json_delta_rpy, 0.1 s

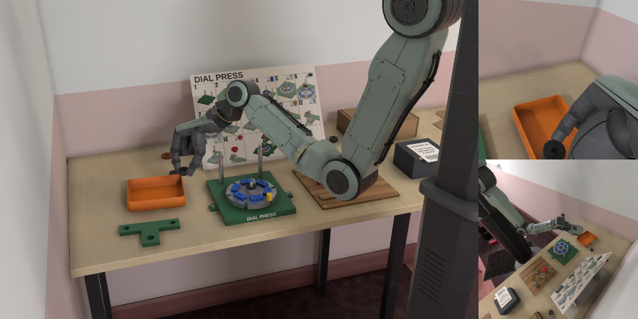R 609 255 904, -12 35 -93, 94 35 1, 12, tips 20 34 148, 21 76 150, 8 54 76, -13 52 68. Base. Camera -532 768 1588, 76 -45 -47, -52 -85 -1

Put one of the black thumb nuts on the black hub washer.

{"arm": {"position": {"x": -10.4, "y": -21.3, "z": 0.4}, "rotation": {"roll": 0.1, "pitch": -0.2, "yaw": 3.0}, "grip": 0.00}}
